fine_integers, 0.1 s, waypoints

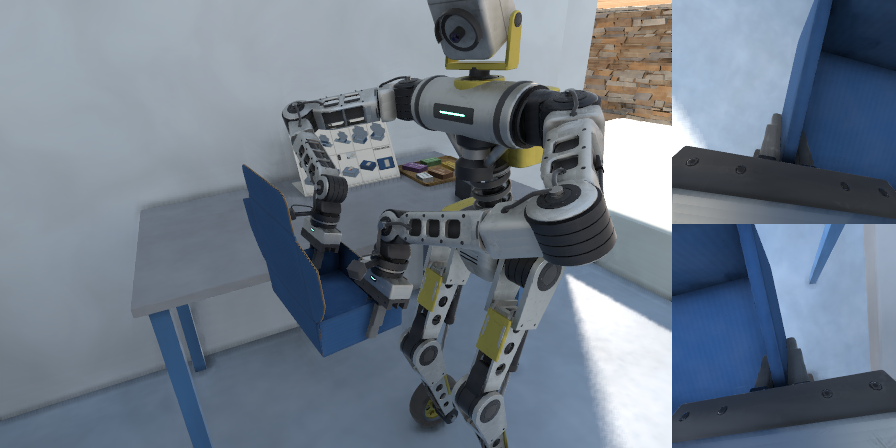R 422 -130 54, 36 0 -93, 0 -100 0, 9. L 421 126 54, 35 0 -94, 0 -100 0, 9. Base. Camera 742 669 575, -40 -81 -42, -87 48 -8
42195,-12953,5445,30863,-21,5680,908,42084,12567,5411,-30901,20,-5659,911,0,0,0

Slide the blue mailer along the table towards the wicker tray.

42205,-12988,5480,30861,-75,5716,656,42199,12484,5426,-30873,-30,-5680,677,-7611,-159,377
